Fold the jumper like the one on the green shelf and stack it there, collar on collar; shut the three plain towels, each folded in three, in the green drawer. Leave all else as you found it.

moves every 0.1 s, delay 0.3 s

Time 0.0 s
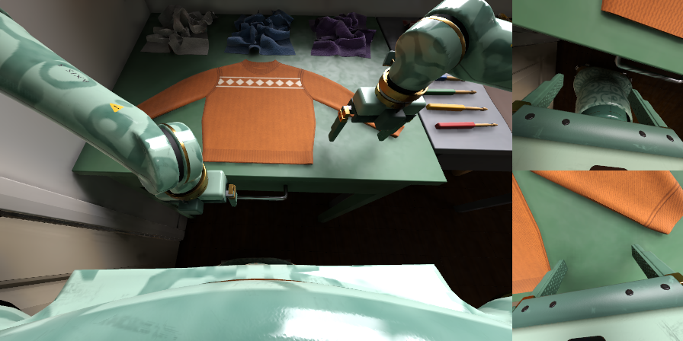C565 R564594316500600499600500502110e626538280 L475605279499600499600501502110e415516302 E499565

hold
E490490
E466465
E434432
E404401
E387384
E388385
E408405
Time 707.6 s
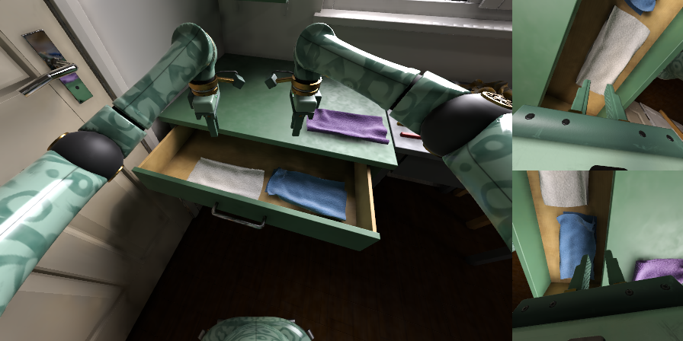C552 R533592362500600500499500600026e579542306 L471592361500600500501500400025e433557304 E500552

B514491490
B514490489
B515490488
B516490487
B516490487
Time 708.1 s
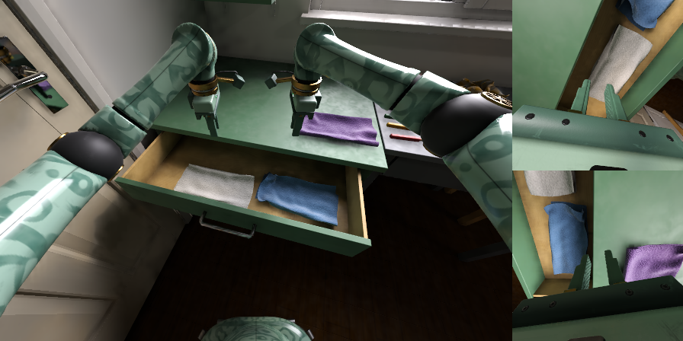C552 R533592362500600500499500600026e579542306 L471592361500600500501500400025e433557304 E500552

B516490487
B517489487
B517489486
B517489486
B518489486
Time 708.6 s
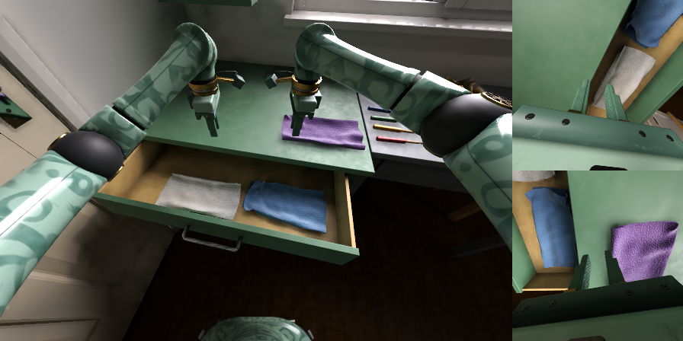C552 R533592361500600500499500600026e579542306 L471592361500600500501500400025e433557304 E500552

B518488486
B518488486
B518489486
B517489486
B517489487
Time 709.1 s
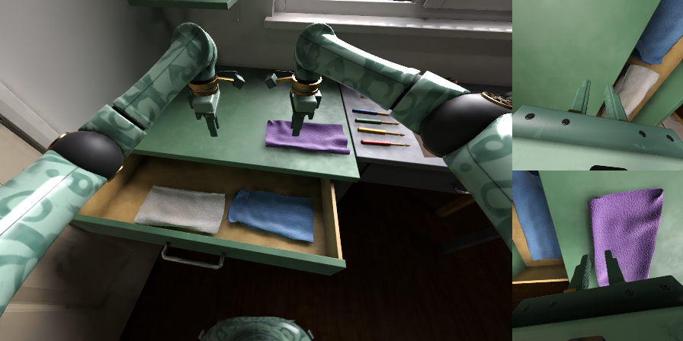C552 R533592361500600500499500600026e579542306 L471592361500600500501500400025e433557304 E500552

B517489487
B516489487
B516490487
B516491488
B515491488
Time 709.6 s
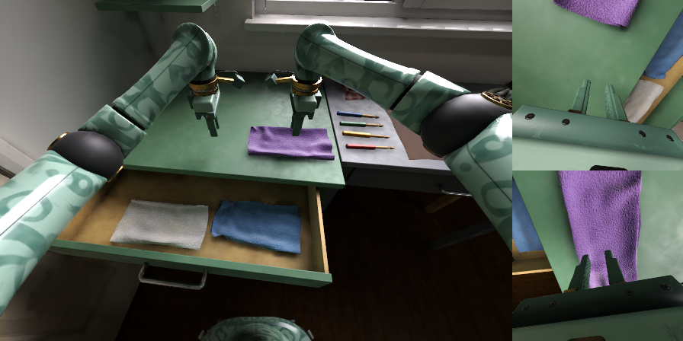C552 R533592362500600500499500600026e579542306 L471592361500600500501500400025e433557304 E500552

B514490488
B513491489
R500499499 B513492490
B512492491
B511493492
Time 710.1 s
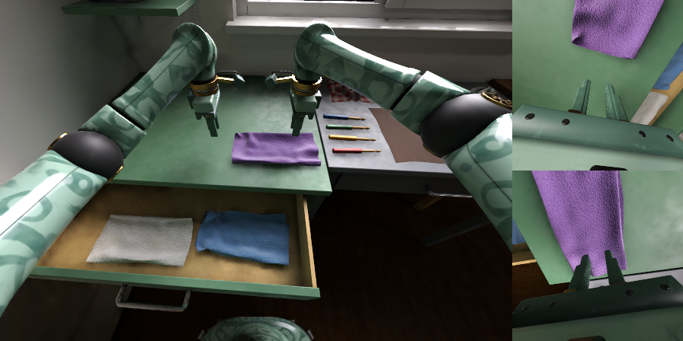C552 R533592361500600500499500600026e579542306 L471592361500600500501500400025e433557304 E500552

B510494492
B509494492
B508495494
B507496495
B506496495
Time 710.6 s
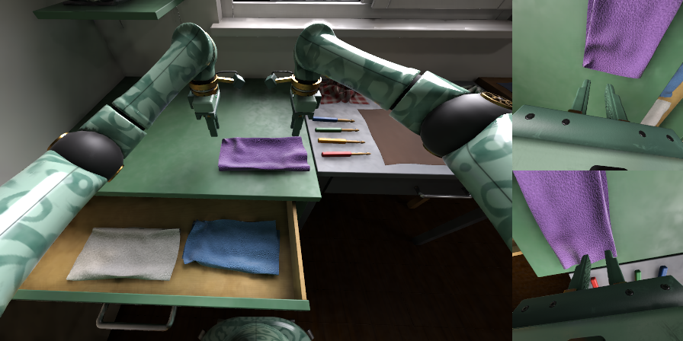C552 R532592361500600500499500600026e579542306 L471592361500600500501500400025e433557304 E500552

B505497496
B504498497
B502498498
hold
hold
